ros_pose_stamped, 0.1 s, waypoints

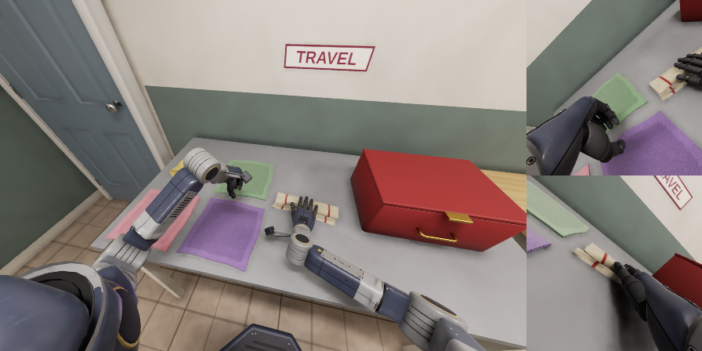R 544 -46 763, 39 -5 -92, 91 -11 39, 30, tips 56 104 74, 27 144 96, 4 153 102, -18 145 97, -40 123 85. L 522 203 926, 0 -1 -100, -100 9 0, 28, tips 15 -25 124, 21 -68 125, 4 -69 125, -12 -69 121, -27 -71 110. Base. Head 12 43. Camera 114 17 1406, 72 15 -68, 20 -98 0
right_pose: {position: {x: 0.5438, y: -0.0460, z: 0.7633}, orientation: {x: 0.735, y: 0.649, z: 0.131, w: 0.149}}
right_gripper: {position: 0.0299}
right_thumb: {thumb_x: 0.0557, thumb_y: 0.1039, thumb_z: 0.0745}
right_index: {index_x: 0.0267, index_y: 0.1445, index_z: 0.0960}
right_middle: {middle_x: 0.0043, middle_y: 0.1531, middle_z: 0.1023}
right_ring: {ring_x: -0.0176, ring_y: 0.1453, ring_z: 0.0967}
right_little: {little_x: -0.0401, little_y: 0.1226, little_z: 0.0852}
left_pose: {position: {x: 0.5215, y: 0.2032, z: 0.9259}, orientation: {x: 0.675, y: -0.737, z: 0.002, w: 0.002}}
left_gripper: {position: 0.0283}
left_thumb: {thumb_x: 0.0151, thumb_y: -0.0252, thumb_z: 0.1245}
left_index: {index_x: 0.0210, index_y: -0.0684, index_z: 0.1249}
left_middle: {middle_x: 0.0039, middle_y: -0.0686, middle_z: 0.1250}
left_ring: {ring_x: -0.0124, ring_y: -0.0687, ring_z: 0.1211}
left_little: {little_x: -0.0273, little_y: -0.0708, little_z: 0.1096}
base: {forward: 0.0000, left: 0.0000, turn_left: 0.000}
head: {pan: 0.202, tilt: 0.744}

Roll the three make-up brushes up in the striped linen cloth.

right_pose: {position: {x: 0.5292, y: -0.0441, z: 0.7590}, orientation: {x: 0.734, y: 0.651, z: 0.127, w: 0.146}}
right_gripper: {position: 0.0282}
right_thumb: {thumb_x: 0.0558, thumb_y: 0.1041, thumb_z: 0.0746}
right_index: {index_x: 0.0266, index_y: 0.1411, index_z: 0.0999}
right_middle: {middle_x: 0.0044, middle_y: 0.1535, middle_z: 0.1021}
right_ring: {ring_x: -0.0168, ring_y: 0.1421, ring_z: 0.1002}
right_little: {little_x: -0.0395, little_y: 0.1221, little_z: 0.0859}
left_pose: {position: {x: 0.5214, y: 0.2037, z: 0.9255}, orientation: {x: 0.672, y: -0.740, z: 0.000, w: 0.002}}
left_gripper: {position: 0.0280}
left_thumb: {thumb_x: 0.0153, thumb_y: -0.0248, thumb_z: 0.1246}
left_middle: {middle_x: 0.0041, middle_y: -0.0687, middle_z: 0.1249}
left_ring: {ring_x: -0.0128, ring_y: -0.0691, ring_z: 0.1220}
left_little: {little_x: -0.0272, little_y: -0.0708, little_z: 0.1097}
base: {forward: -0.0005, left: 0.0003, turn_left: 0.000}
